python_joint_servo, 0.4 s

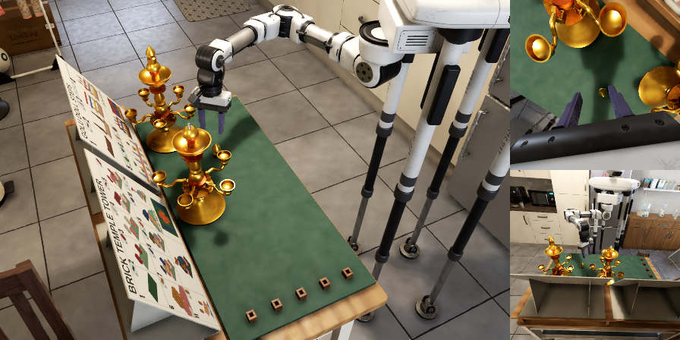R joints 51 91 -84 108 -85 87 -17, 725 61 175, 4 15 -99, 96 -27 0, 48. Torso joints 671. Base. Camera 577 1128 1058, 1 -71 -71, -100 -1 -1
arm.servo_j([0.885, 1.582, -1.465, 1.892, -1.483, 1.519, -0.288])
arm.gripper.move(0.048)
torso.move(0.671)
base.move(0.000, 0.000, 0.000)

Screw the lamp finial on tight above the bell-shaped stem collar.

arm.servo_j([0.900, 1.538, -1.608, 1.869, -1.598, 1.524, -0.578])
torso.move(0.675)
